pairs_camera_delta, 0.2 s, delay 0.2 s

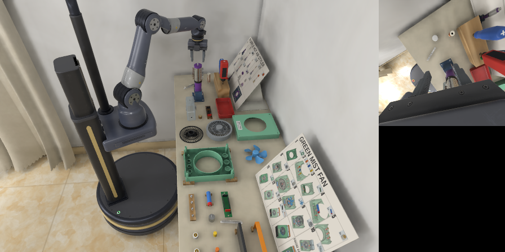R 51 -403 1593, 2 73 69, 99 8 -12, 57. Base. Camera 1764, -3 -73 -68

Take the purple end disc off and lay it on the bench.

position x=-3 y=+7 z=-100 rotation rx=-0.1 ry=+7.3 rz=+7.4
